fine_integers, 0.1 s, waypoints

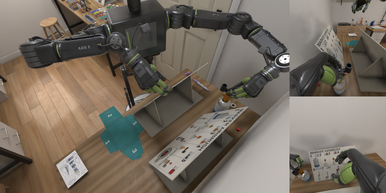R 460 -14 382, 5 63 -77, 100 -8 0, 40, tips 15 19 124, 24 74 125, 6 74 125, -10 40 66, -21 39 60. L 481 325 205, -44 -39 -81, -61 79 -5, 20, tips 15 -30 124, 23 -64 126, 6 -65 125, -11 -43 56, -22 -41 51. Base. Camera 814 -165 825, -59 11 -80, 30 95 -9
46044,-1403,38187,-19010,-17599,-6870,3991,1514,1945,12432,2362,7425,12531,615,7448,12538,-985,4028,6621,-2136,3893,5954,48081,32510,20468,8096,-24144,3243,1971,1510,-2969,12406,2327,-6406,12557,597,-6474,12453,-1052,-4271,5579,-2197,-4146,5112,0,0,0

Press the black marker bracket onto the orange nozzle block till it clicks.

46049,-1409,38174,-19080,-17551,-6840,3893,1539,1973,12447,2354,7453,12517,613,7465,12543,-994,4024,6526,-2175,4000,5799,48090,32507,20395,8103,-24149,3230,522,1541,-3838,12193,2261,-5811,12323,582,-6089,12302,-1074,-4298,5534,-2146,-4113,5147,-20,0,2
